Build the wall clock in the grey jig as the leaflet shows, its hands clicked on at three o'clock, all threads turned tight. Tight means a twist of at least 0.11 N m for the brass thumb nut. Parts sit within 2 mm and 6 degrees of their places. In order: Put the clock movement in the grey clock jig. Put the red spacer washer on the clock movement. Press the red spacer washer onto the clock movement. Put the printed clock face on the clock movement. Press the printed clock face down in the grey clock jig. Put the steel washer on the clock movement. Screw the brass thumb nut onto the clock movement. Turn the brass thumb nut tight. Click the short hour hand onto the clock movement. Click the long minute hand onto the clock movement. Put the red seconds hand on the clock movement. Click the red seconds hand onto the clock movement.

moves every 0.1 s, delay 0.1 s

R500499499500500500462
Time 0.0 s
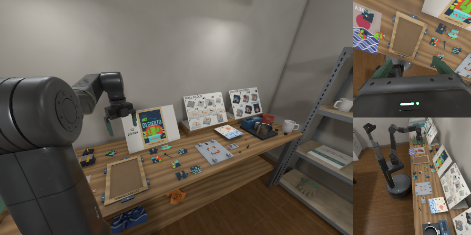C526 R436582380500600500565500576110e449518289

R496503497500499500500
R490509494500497500500
R481518490500493500500
R471526486500489500500
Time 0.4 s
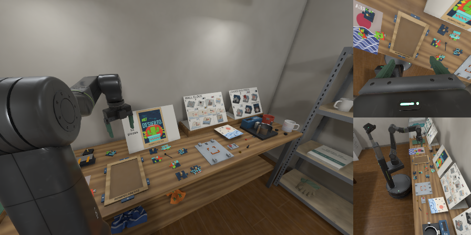C526 R433585379500600500563500578084e449518288

R465532483500486500500
R462535482500483500500
R461537481500481501500
R460537480500480501500
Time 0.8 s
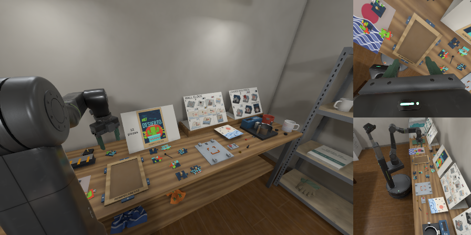C526 R417599372501600500543500590072e446518287

R460537481501479500500
R461537481500479500500
R461537481500480501500
R461537481500480501500
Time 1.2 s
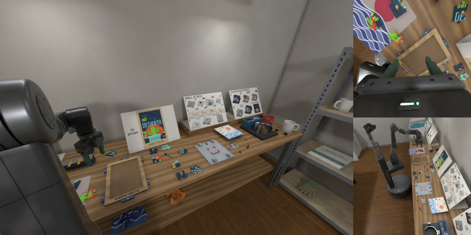C526 R402614365501600500516500599072e440520288

R462535482500482501500
R465534483500485500500
R472527486500489500500
R480519489500493501500
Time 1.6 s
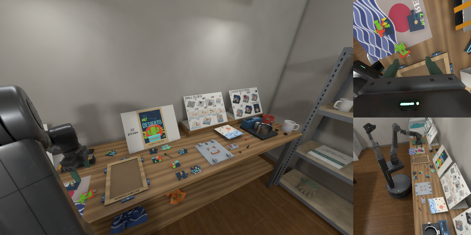C526 R384632356501600500487500599072e430523292

R489510494500497501500
hold
R500499499
hold
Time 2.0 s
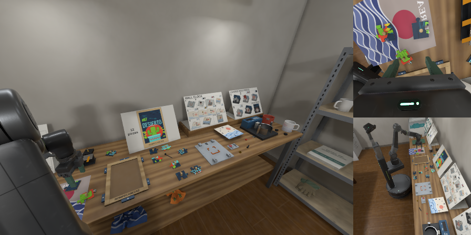C526 R380636354501600500483500599072e425524293

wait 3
R501499499
hold
R501499499
hold
hold
B502500500
B511502500
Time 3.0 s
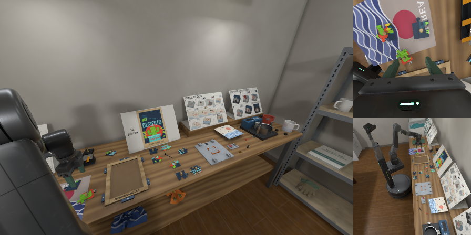C526 R380635354500600500483500599072e425524293

B525506500
B537508500
B540509500
B532507500
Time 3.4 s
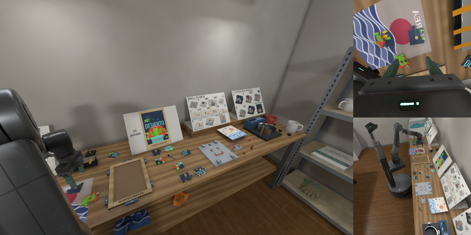C526 R380635354500600500483500599072e425524293

B517504500
hold
hold
hold
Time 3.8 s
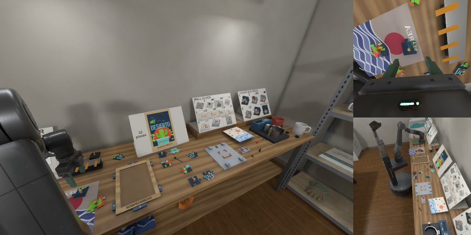C526 R381636354500600500483500599072e426524292

hold
hold
hold
R496499509
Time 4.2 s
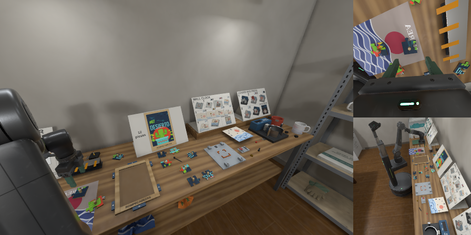C526 R380636354500600500483500599072e425524293

R491500522
R485501537
R480500548
R476500554
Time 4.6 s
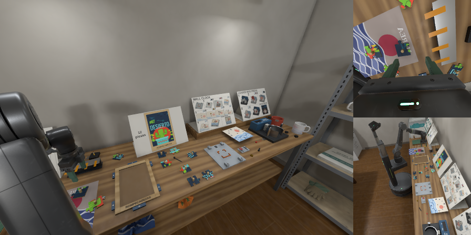C526 R376636363500600500483500599072e421528299

R475500557
R475500558
R475500558
R476500556
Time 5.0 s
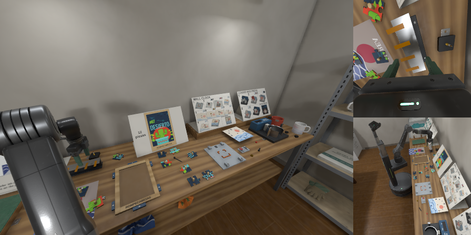C526 R365636388501600499483501599072e410541316

R478500552
R483500540
R488499526
R494498512
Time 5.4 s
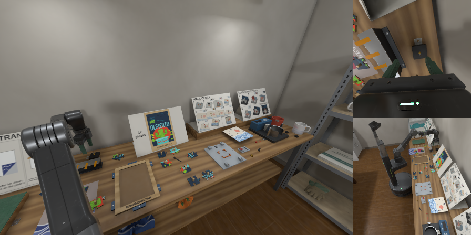C526 R356637410501600499483501599072e401560331

R498499503
hold
hold
hold
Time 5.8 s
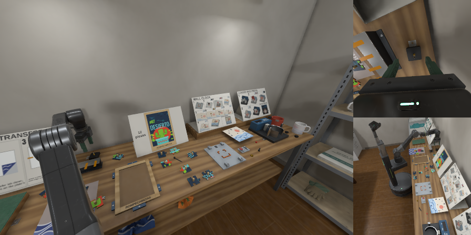C526 R354637413500600500483500599072e399564334

hold
hold
R500498498
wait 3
R502507500500498500500
R504516502500497500500
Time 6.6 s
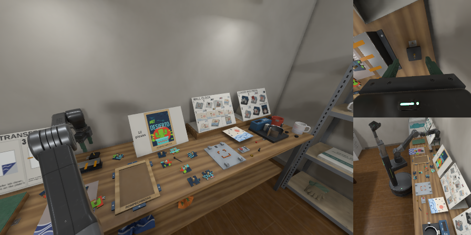C526 R354636413500600500483500599072e399564333

R506527504500496500500
R507534505500495500500
R505532503500496500500
R502525501
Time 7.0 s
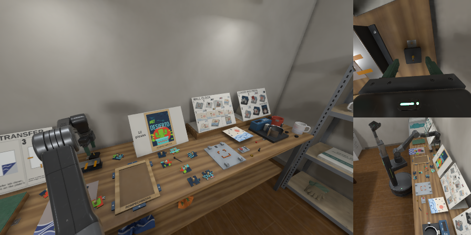C526 R356647415501600499477501597072e399567336

R501517500
R501511499
R501505499
hold
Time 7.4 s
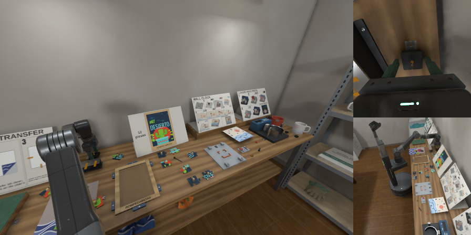C526 R356656415500600500476501597072e399570337

hold
hold
R500499499500500500480
hold
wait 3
